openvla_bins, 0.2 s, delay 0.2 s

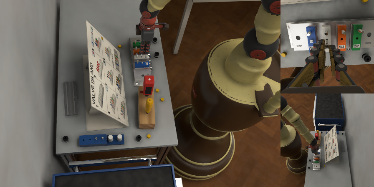R 17 -213 1406, -7 45 89, -10 -89 45, 8. Base. Camera 1280, 7 -46 -89

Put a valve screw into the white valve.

128 130 131 130 129 128 14 128 128 128
